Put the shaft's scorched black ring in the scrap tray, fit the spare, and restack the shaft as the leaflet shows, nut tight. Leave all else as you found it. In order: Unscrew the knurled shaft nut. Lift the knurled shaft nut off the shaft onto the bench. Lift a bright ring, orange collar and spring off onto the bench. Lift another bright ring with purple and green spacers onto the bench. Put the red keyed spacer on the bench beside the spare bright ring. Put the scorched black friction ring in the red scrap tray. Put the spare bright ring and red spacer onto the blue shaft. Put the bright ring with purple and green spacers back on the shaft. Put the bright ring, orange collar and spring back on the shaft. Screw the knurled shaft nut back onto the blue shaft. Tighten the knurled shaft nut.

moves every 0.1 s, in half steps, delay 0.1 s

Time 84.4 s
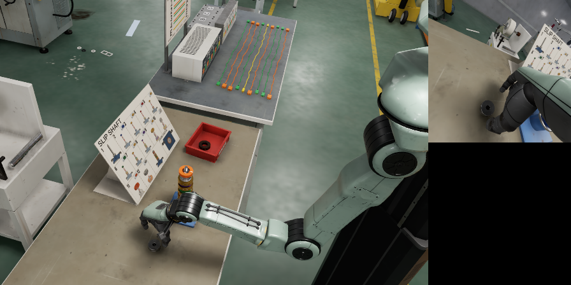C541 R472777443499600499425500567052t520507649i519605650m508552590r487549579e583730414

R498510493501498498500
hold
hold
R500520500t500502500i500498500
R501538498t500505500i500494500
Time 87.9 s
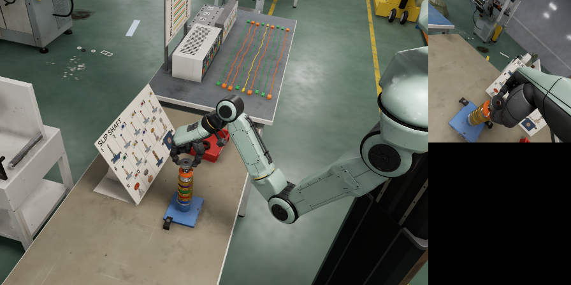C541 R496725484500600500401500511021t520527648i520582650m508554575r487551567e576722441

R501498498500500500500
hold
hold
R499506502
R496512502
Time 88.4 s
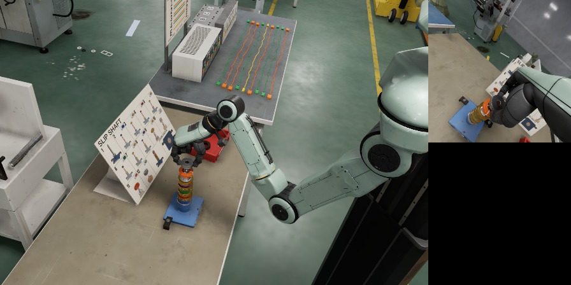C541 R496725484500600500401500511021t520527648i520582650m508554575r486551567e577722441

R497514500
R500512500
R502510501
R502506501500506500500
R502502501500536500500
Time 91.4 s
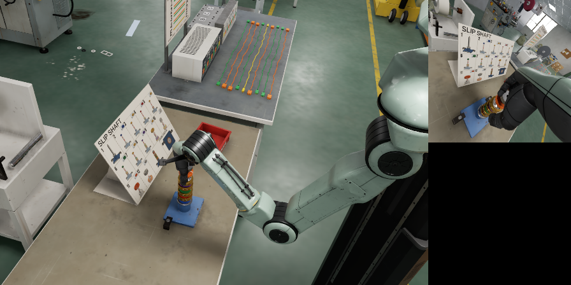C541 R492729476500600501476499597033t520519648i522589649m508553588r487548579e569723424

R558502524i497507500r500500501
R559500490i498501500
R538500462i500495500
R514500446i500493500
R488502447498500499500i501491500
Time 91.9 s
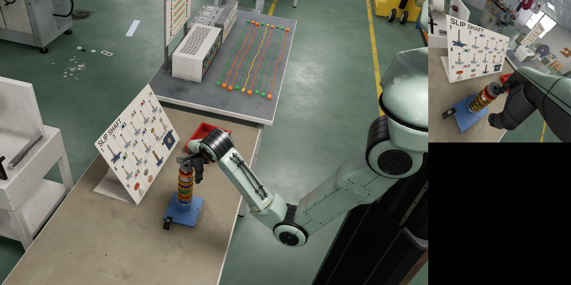C541 R505729476500600501477499597039t520519648i518602650m508553589r487548580e577727423

R464502456i502490500
R440502477i502492500
R434504506
R453504539i501503501
R480502560i500505501
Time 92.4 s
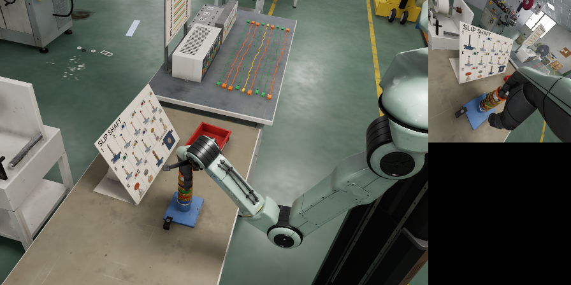C541 R493729472500600501477500597031t520519648i521585649m508553589r487548580e570724422

R513500559i500508501
R539500547i498511501
R561502524i496511500
R562500493i496502499
R543498463i498498499
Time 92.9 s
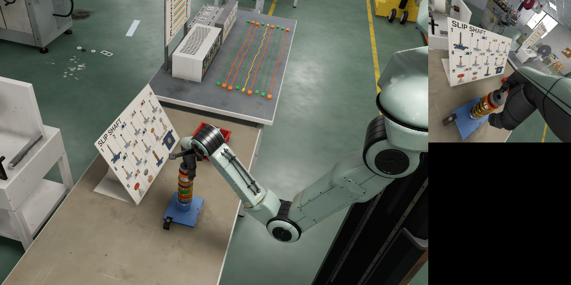C541 R500730481500600500476500597038t520519648i520599650m508553589r487548580e573725426

R517500443i499495500
R486504446i500495500
R463502457i501492500
R442502479i501494500
R435504508
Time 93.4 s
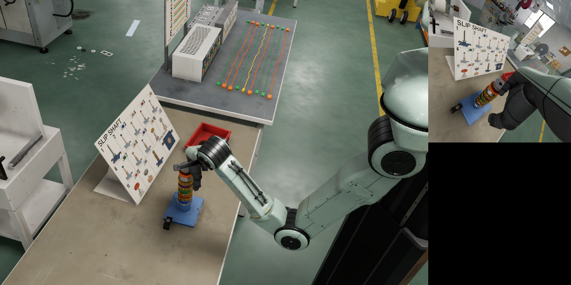C541 R501729469499600501478499598033t520519648i519590649m508553589r487548580e577727421

R453506539i500503501
R479502558i500506501m500500501
R512500563i499509501
R534502556i498512501
R535504546i497514501
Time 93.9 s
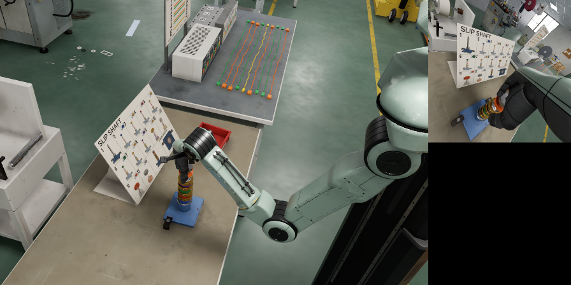C541 R493729479500600500475500597033t520519648i523590650m508552590r487548580e569723425

R516502530i497504499
R500502513i499500499
Ri500496499
hold
Ri500497500
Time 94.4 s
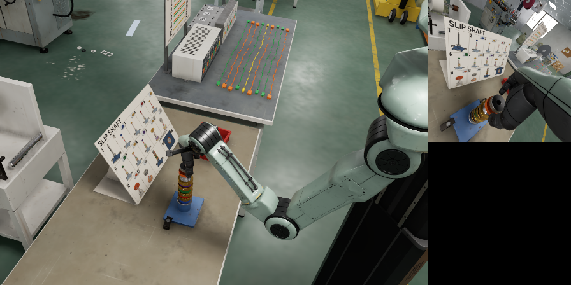C541 R496731484500600500477500597035t520519648i519594649m508553590r487548580e571724427

hold
hold
R501496493
R507494485500498500500
R531496482500486500500
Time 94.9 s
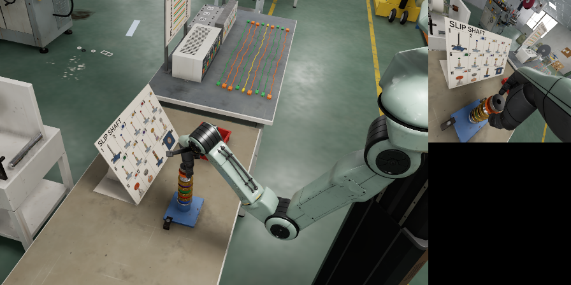C541 R497730483500600500476500597035t520519648i519593650m508553590r487548580e572724427

R553498482500472500500
R553498469500466500500
R539500457500464500500
R515502452500464500500i501494500
R490500457498466499500
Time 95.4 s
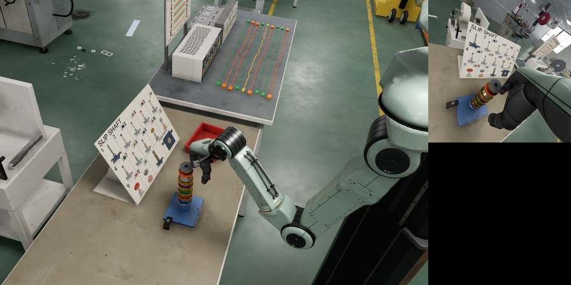C541 R508729474500600501448499586035t520519648i518595650m508553590r487548580e585729422

R468500473498464499500i502496501
R456502496498464499500
R456504523497466500500i501502501
R464500545499466502500i500503500
R483500559500466500500i499506500
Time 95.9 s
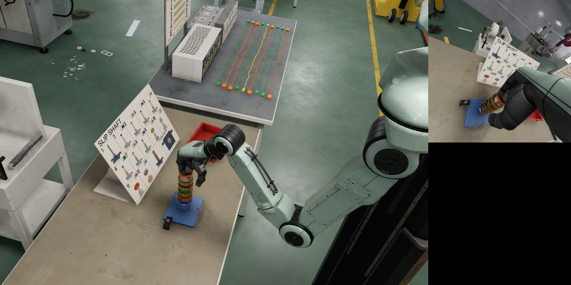C541 R498730474500600500423500564031t520519648i522586650m508552590r487548580e582728426

R503500566500466500500i498508500
R532500564499468502500i498507500
R552498550500468503500i497501499
R560498523502468501500
R558500497500466500500i498495500
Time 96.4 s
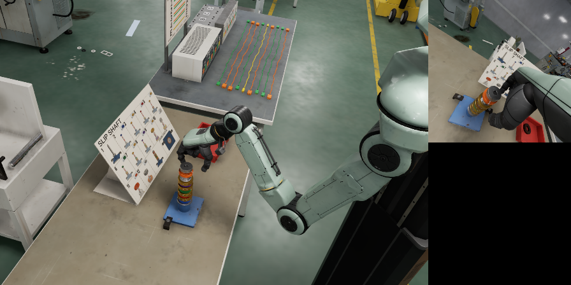C541 R506730487500600501406500535037t520519648i518598650m508553590r487548580e585727435

R544500477498466499500i500496500
R527500463498466499500i501493500
R501502453498464499500i501496500
R477502453498464499500
R450500475498466499500i501500500
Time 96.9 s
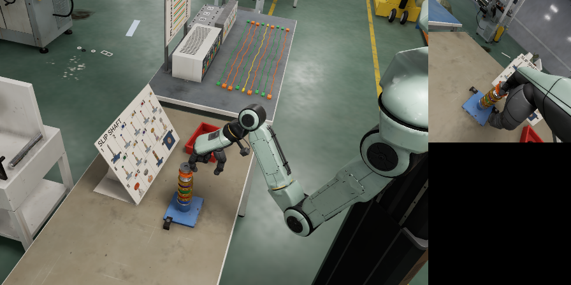C541 R511730478500600500400500503034t520519648i519592650m508552590r487548580e587728434

R432500502498466499500i500501500
R433504532500464500500
R446506551499466502500
R470502538499470502500
R491498513502474501500
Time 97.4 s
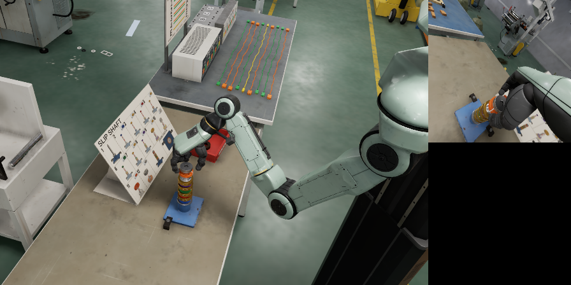C541 R496731484501600500404500471034t520519648i519593650m508553590r487548580e575719446

R502498501502486501500
hold
R500500500500500500500
R499500502
R499500502t500501500i500498500
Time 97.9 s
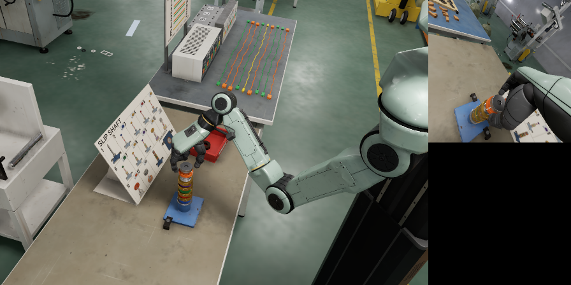C541 R496731484500600500407500464034t520519648i519593650m508553590r487548580e574719448

Rt500505500i500495500
R500500500t500508500i500492500
Rt500511500i501490500
Rt500510500i501489500
Rt500508500i500499500
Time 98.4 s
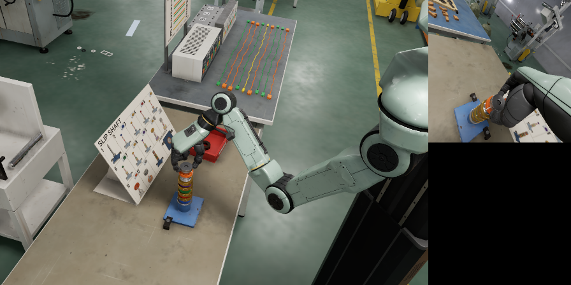C541 R496731484500600500406500465021t520528649i520584650m508552590r487548580e574719448

Rt500506499i501491498m500500498r500500499
Rt501516496i502481495m500499496r500500496
Rt502524492i504472491
Ri504474492m500500496r500500496
R500500500500506500500t502527492i505472491m500500496r500500497
R500500500500538500500m500500496r500500497
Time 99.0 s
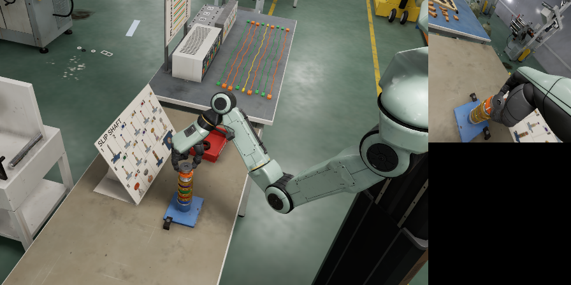C541 R496731484500600500406500465019t520529648i520582650m508552585r487548575e574719447

R500500500500572500500m500500496r500501497
R501500498500586500500m500500496r500501497
R501500498502586501500
R500500500502586501500t504528492m500500497r500501497
R500500500501586498500
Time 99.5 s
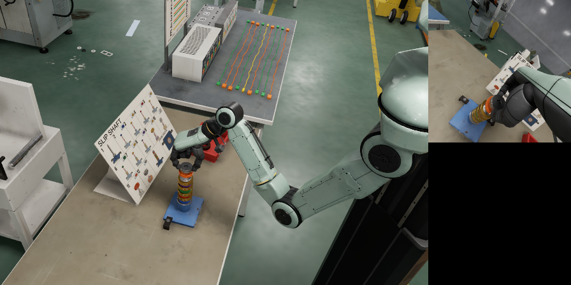C541 R496731484500600499405500533019t518529648i521582650m508552579r487549571e580725435

R500500500501586498500t505528492m500501498r500501498
R498500499501586498500r500501498
R498500499501586498500
R498500499501588498500t505528492m500501499r500501499
R498500499501588498500
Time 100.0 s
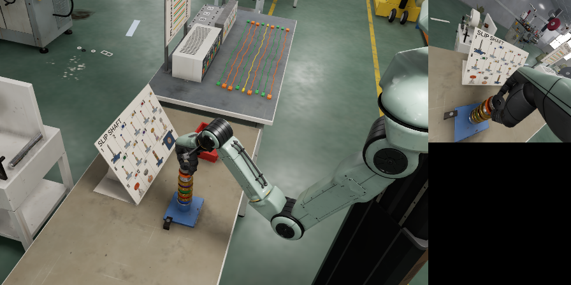C541 R496731484499600499459500591019t519529648i521582650m508553577r487551567e573725428

R498498499501562498500
R498498499501526498500
hold
Rt508528492i503473492
hold
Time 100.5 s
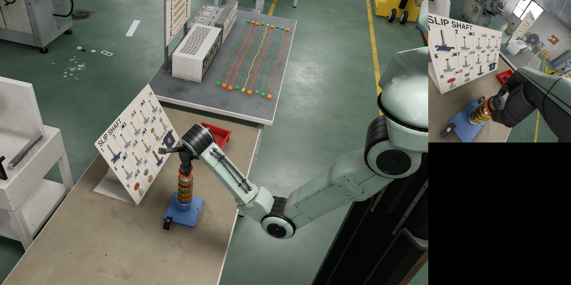C541 R496731484499600500495500600020t518529648i522582650m508554576r487551567e568722427

hold
hold
R498498499
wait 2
R498498499500502500500t505519496i502482495
Rt501504499i500496499
Rt500499500i500501500
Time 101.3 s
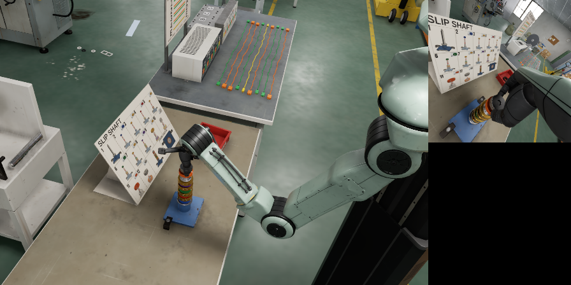C541 R496731484500600500495500600021t518528648i520583650m508554576r487551567e568722427

hold
Rt501499500
R500500500498494499500i500501500
R500500500498462499500t501497500i500503500
R500500500500428500500t501493500i500507500m500499505r500498504
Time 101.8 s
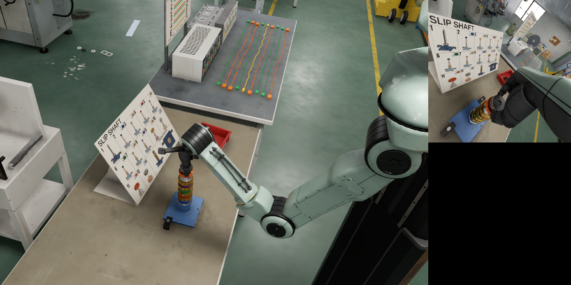C541 R496731484500600500483501599024t518526648i520586650m508554576r487551567e570723427

R503500500502414501500m500500507r500499506
R504498501500412503500t500496500i499504499m500500507r500499506
R502500501499414502500t500499500m500500507r500499507
R500500500499414502500i499500500m500499506r500499506
R500500500499414502500m500499505r500499505
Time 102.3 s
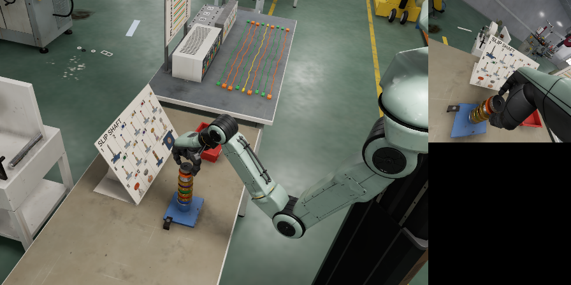C541 R496731484501600500417501555033t519520648i519592650m508553587r487549577e579726432

R502498501499414502500
R502500501499412502500
R502500501499412502500
R502500501497412500500
R500498503497436500500
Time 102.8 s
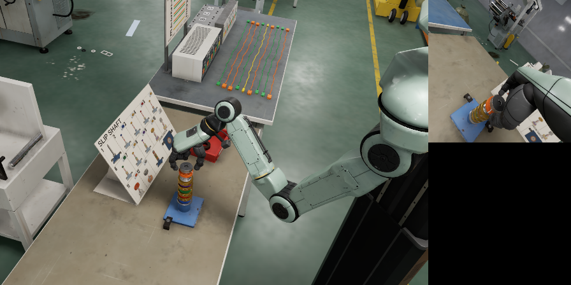C541 R496731484500600501403500476033t519520648i519592650m508552589r487549579e575720445

hold
hold
R503498497500500500500
Ri500499500
Rt500504500i500495500
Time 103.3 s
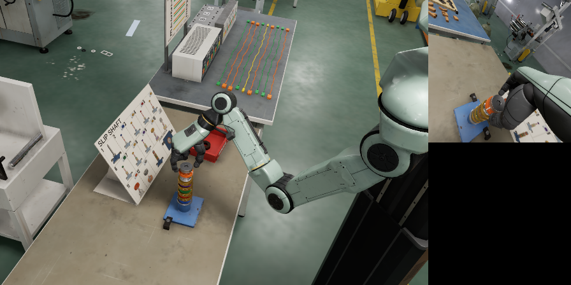C541 R496730484500600500406500465033t519520648i519592650m508552589r487549579e574719448

Rt501507500i501492500
Rt501510500i501490500
Rt500511500i500495500
Rt500499500
Rt501509498i502487497m500500498r500500498
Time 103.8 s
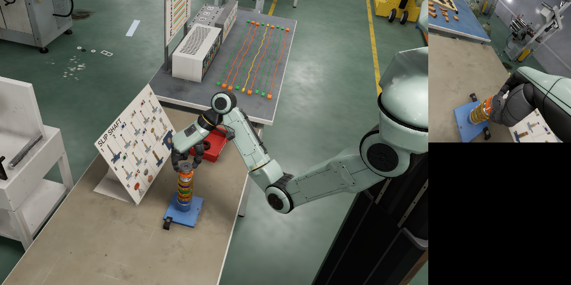C541 R496730484500600500406500465022t519527649i520585651m508552589r487549579e574719448

R498502499t502519495i504476493m500500496r500500496
Rt502525493i504472491
R501500498500526500500i504474492m500500496r500500496
R501500498500564500500t502527493i505473492m500500496r500500497
R501500498500584500500m500500496r500500497
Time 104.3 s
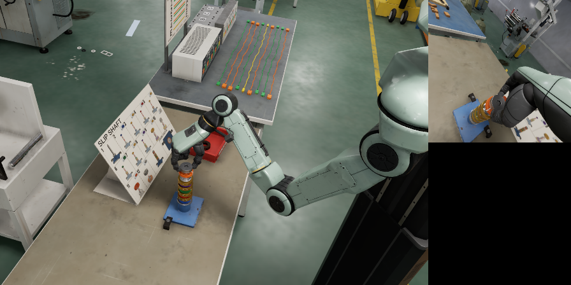C541 R496731484501600500401500487020t516528648i521582650m508552583r487549574e576721443

R500500500502588501500t507527493i503473492m500500496r500501497
R502500501502586501500t511526493m500500496r500501497
R502500501503586500500
R503500503501588498500t515527493m500501497r500501497
R503498500501588498500
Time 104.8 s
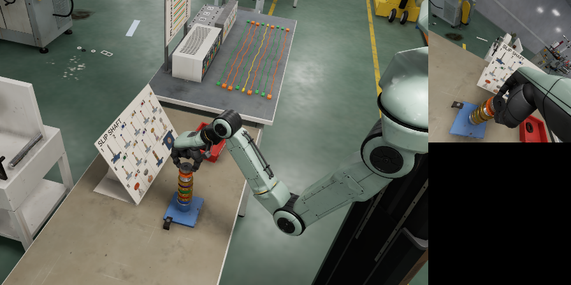C541 R496731484500600499417500556018t508530647i522581650m508552578r487550570e580726433

R504498498501588498500t522526494m500501498r500501498
R506500500501592498500t526527493m500501499r500501499
R500498494501592498500
R494498489500576497500t526524493i502477492
R483496486501538498500t513524494i504475491
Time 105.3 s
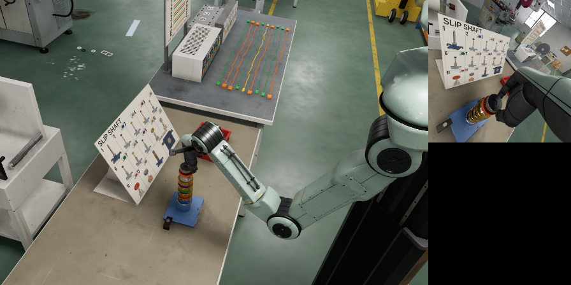C541 R499731486499600500491500600009t508536646i521576649m508554576r487551568e570723427

hold
R478496489
Rt515517496i504478493
R479498490497500500500t514514497i503480494m500500501
Rt512503501i501492498m500499505r500499504
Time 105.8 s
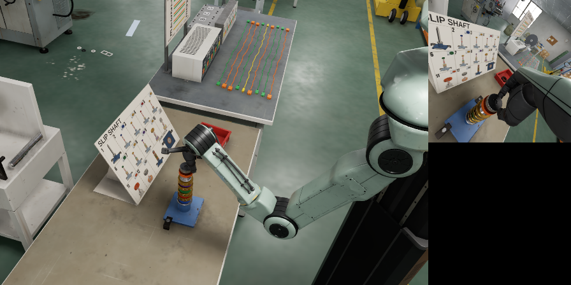C541 R499731485500600501496499600008t505539645i521577649m508554576r487551568e569723427

Rt513488503i499508500m500496508r500497509
R481498491t513483503i499514500m500499511r500499509
Rt515481503i499515500r500499507
Rt511488501i499510500r500500504
R500500500498486499500t504496500i500502500m500501503
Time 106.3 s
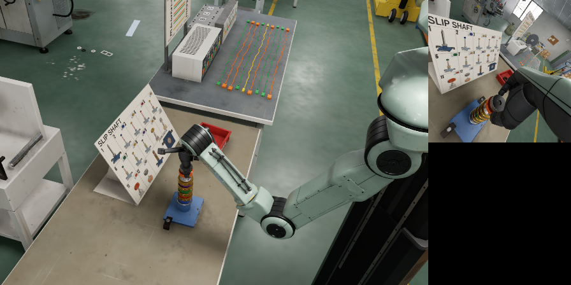C541 R495731484500600500495500600034t520519649i519593650m508552588r487549579e568722427

R503498503500458500500t500501500
R504500501500436500500
R503500500500428500500t498502500i500499500
R500500500499428502500
R498500499499428502500
